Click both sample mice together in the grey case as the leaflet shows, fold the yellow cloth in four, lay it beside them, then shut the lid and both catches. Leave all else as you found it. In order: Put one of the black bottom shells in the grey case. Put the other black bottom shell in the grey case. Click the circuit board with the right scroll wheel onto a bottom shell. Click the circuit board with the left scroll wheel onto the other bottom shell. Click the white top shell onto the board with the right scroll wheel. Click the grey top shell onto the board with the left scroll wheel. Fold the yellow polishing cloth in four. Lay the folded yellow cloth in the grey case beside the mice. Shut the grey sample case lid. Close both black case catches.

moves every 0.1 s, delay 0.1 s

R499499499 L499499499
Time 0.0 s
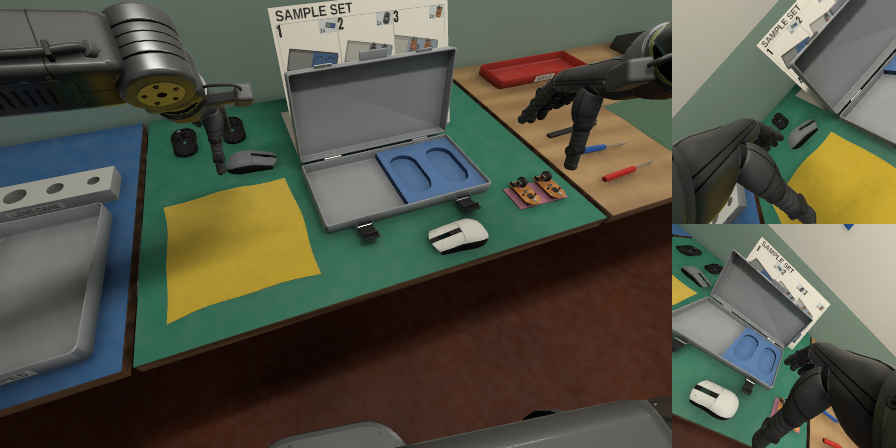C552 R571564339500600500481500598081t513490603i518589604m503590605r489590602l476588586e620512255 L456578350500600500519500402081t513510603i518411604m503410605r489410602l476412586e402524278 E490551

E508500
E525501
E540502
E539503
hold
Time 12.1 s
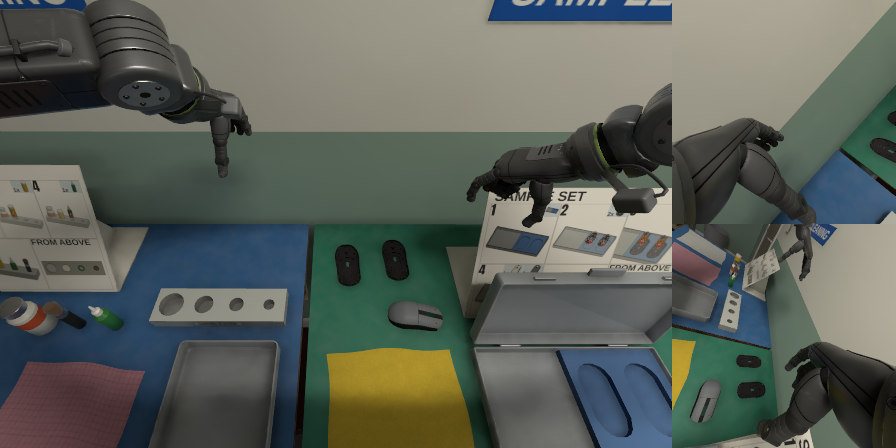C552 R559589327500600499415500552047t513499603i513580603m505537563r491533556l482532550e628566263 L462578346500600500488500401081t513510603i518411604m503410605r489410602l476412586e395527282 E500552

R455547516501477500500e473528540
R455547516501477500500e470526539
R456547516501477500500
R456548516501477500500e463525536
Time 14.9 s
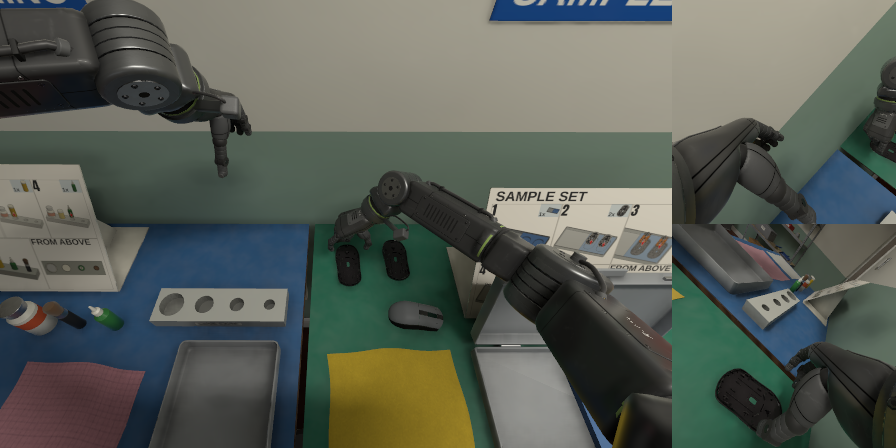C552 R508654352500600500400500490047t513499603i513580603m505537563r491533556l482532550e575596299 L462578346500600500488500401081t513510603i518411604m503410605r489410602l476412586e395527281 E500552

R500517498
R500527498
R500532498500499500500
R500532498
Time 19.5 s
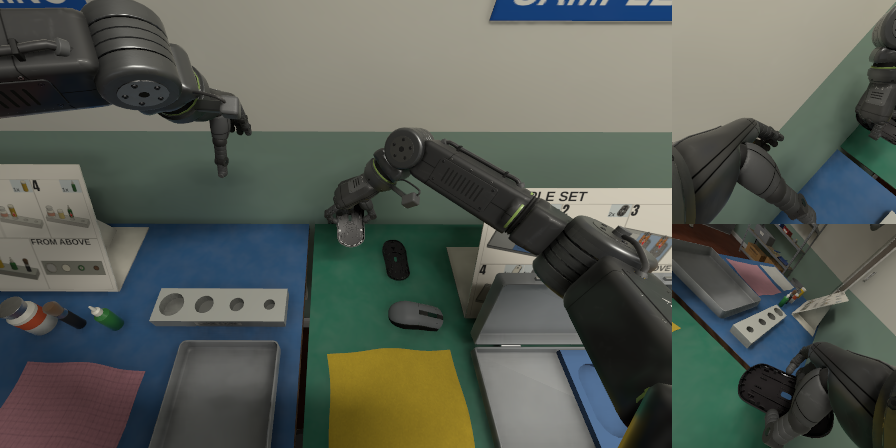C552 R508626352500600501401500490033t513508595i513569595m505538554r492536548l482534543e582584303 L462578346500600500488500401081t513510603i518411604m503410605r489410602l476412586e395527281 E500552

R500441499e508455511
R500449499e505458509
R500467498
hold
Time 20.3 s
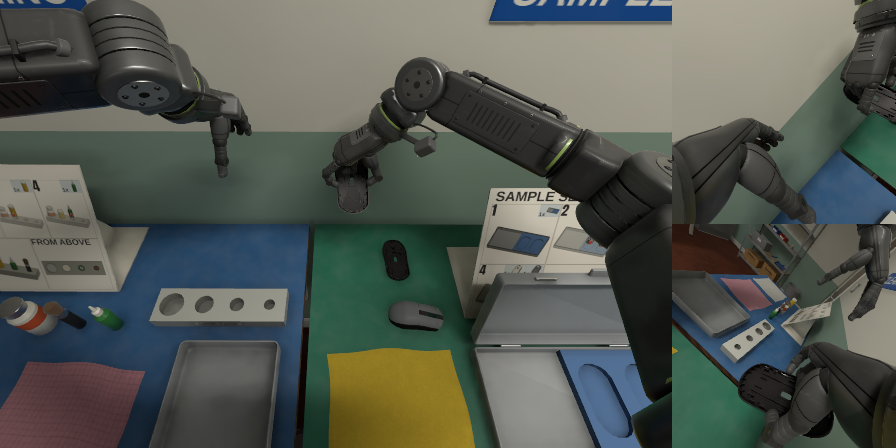C552 R508602352500600500401500489033t513508595i513569595m505538553r492536548l482534543e586565308 L462578346500600500488500401081t513510603i518411604m503410605r489410602l476412586e395527281 E500552

B499499495
B498497485
Rt501507500m500500499r500500499l500501500 B497495473
B495493463
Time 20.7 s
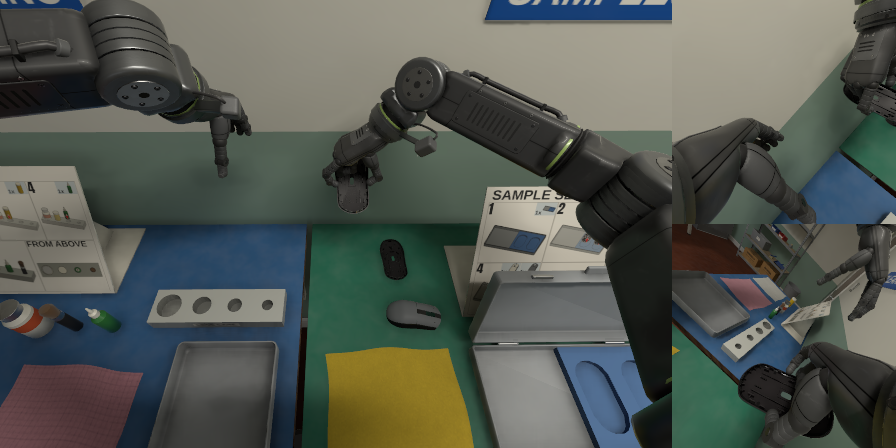C552 R508602352500600500401500489033t513508595i513569595m505538553r492536548l482535543e587565308 L462578346500600500488500401081t513510603i518411604m503410605r489410602l476412586e396527281 E500552

B494491454
B493489445
B491488437
B490487430
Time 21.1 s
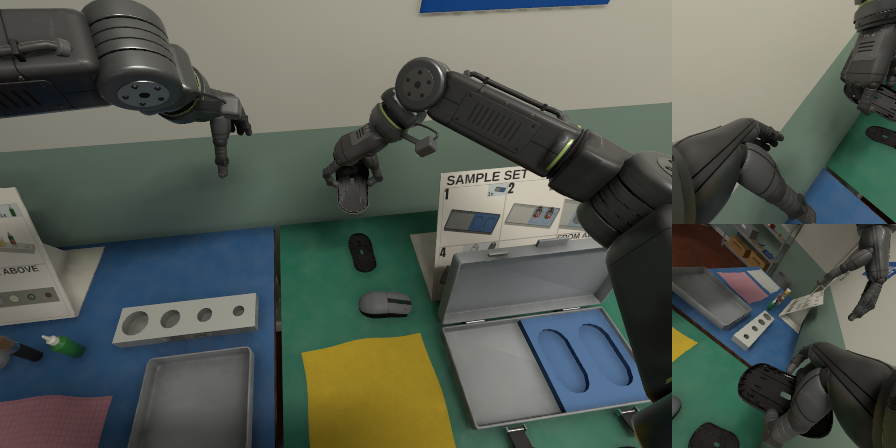C552 R508602352500600500401500489033t514508596i513569595m506538553r492536547l481535543e587565308 L462578346500600500488500401081t513510603i518411604m503410605r489410602l476412586e396527281 E500552

B490486425
B489485422
B489484420
B489484419
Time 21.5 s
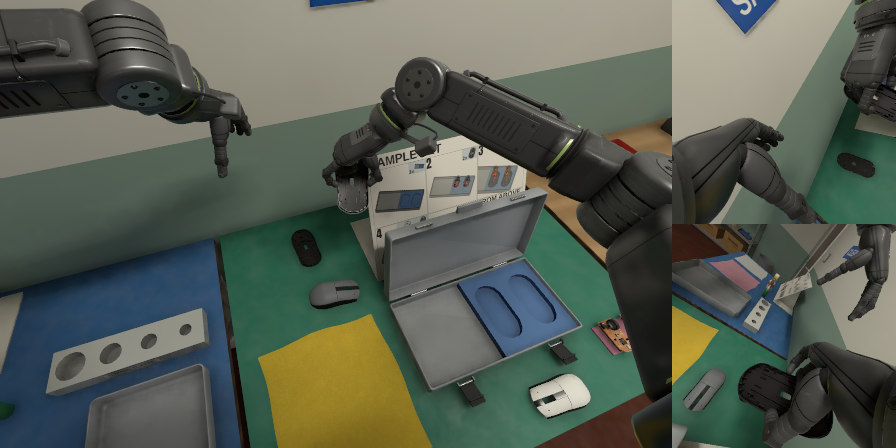C552 R508602352500600500401500489033t514508596i513569595m506538553r492536547l481535543e587565308 L462578346500600500488500401081t513510603i518411604m503410605r489410602l476412586e395527281 E500552

B489485420
B489485423
B490486427
B490487432
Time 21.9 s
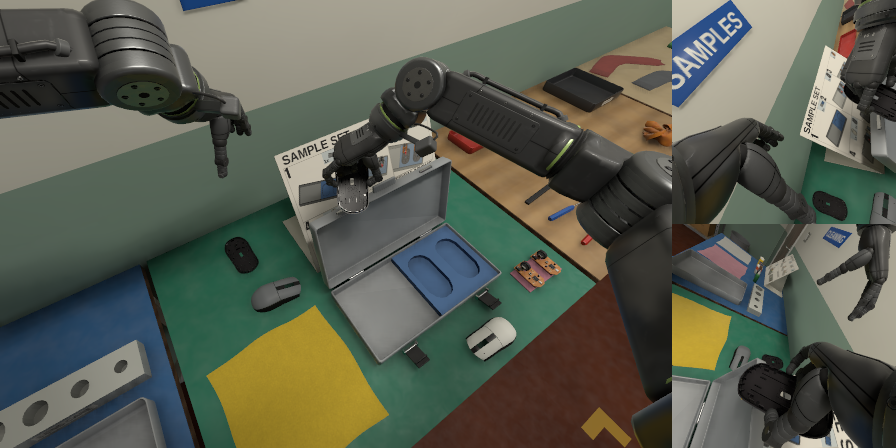C552 R508602352500600500401500489033t514508596i513569595m506538553r492536547l481535543e586565308 L462578346500600500488500401081t513510603i518411604m503410605r489410602l476412586e395527281 E500552

B491489439
B493490447
B495491457
B496493467
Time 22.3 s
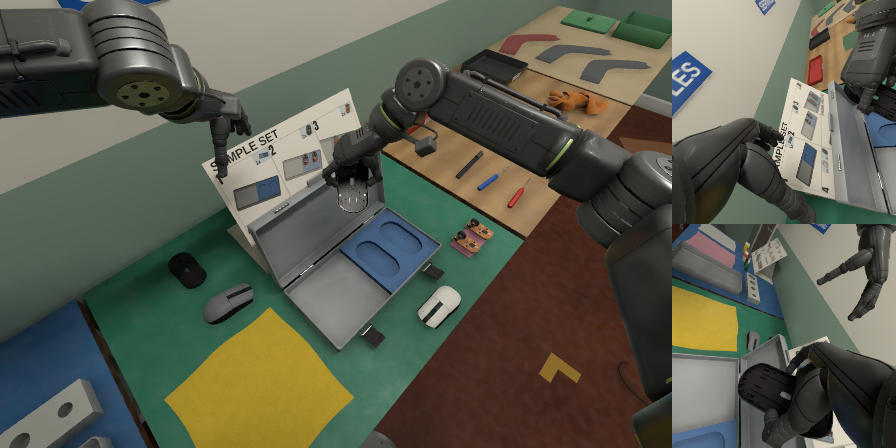C552 R508602352500600500401500489033t514508596i513569595m506538553r492536547l481535543e586565308 L462578346500600500488500401081t513510603i518411604m503410605r489410602l476412586e395527281 E500552

B497496477
B498498488
hold
hold
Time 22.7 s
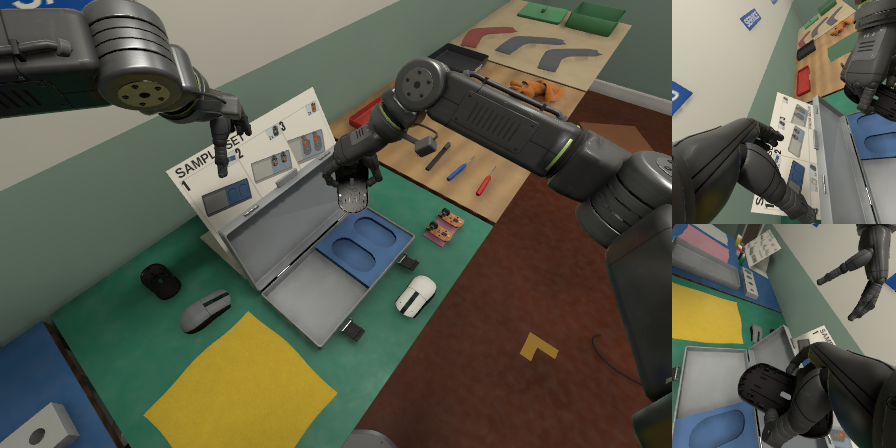C552 R508602352500600500401500489033t514508596i513569595m506538553r492536547l481535543e586565308 L462578346500600500488500401081t513510603i518411604m503410605r489410602l476412586e395527281 E500552

hold
hold
hold
hold
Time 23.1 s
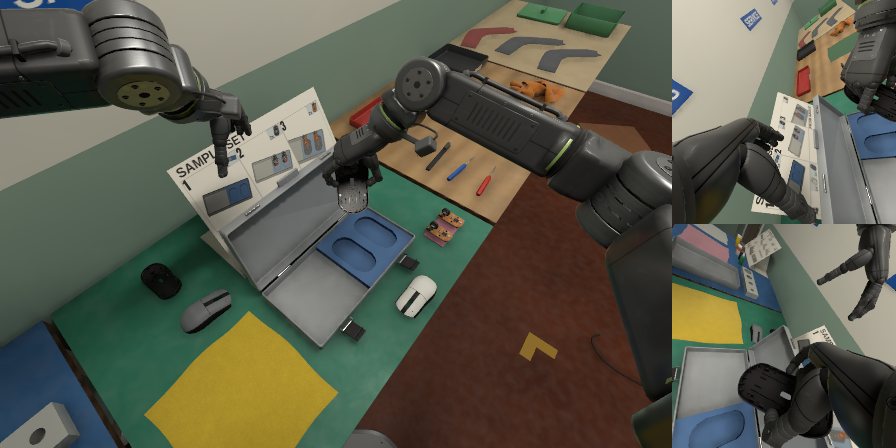C552 R508602352500600500401500489033t514508596i513569595m506538553r492536547l481535543e586565308 L462578346500600500488500401081t513510603i518411604m503410605r489410602l476412586e395527281 E500552

hold
hold
R501502500499504500500
R503505502498508500500
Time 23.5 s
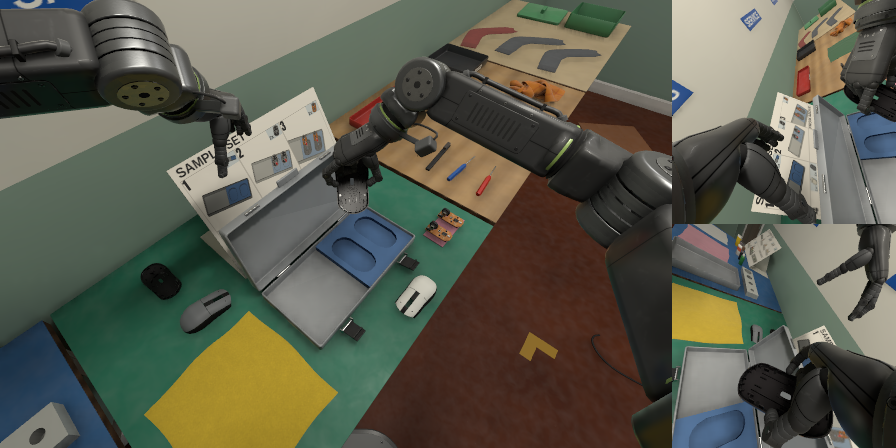C552 R508602352500600500401500490033t514508596i513569595m506538553r492536547l481535543e586565308 L462578346500600500488500401081t513510603i518411604m503410605r489410602l476412586e395527281 E500552

R505509505497513500500
R506512506496517500500
R506514507496520501500
R506515508495521501500
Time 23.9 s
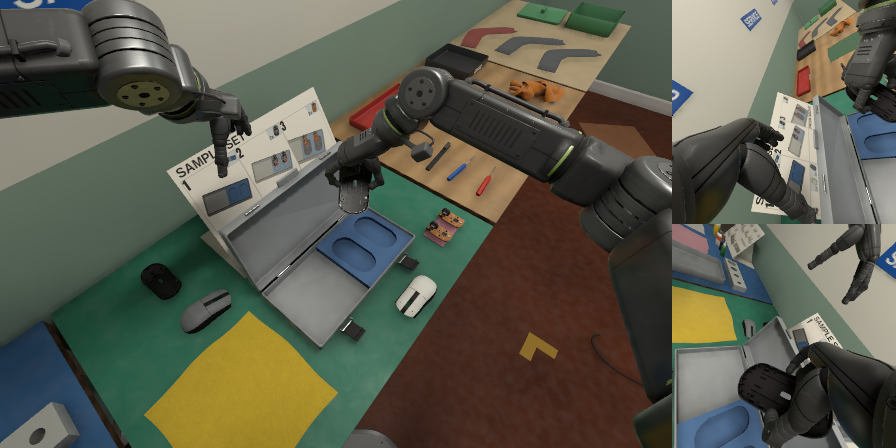C552 R509605354500600496400500506033t514508596i513569595m506538553r492536547l481535543e587566307 L462578346500600500488500401081t513510603i518411604m503410605r489410602l476412586e395527281 E500552

R507515508495521501500
R507516509495522502500
R507516508496522502500
R507516508496522502500
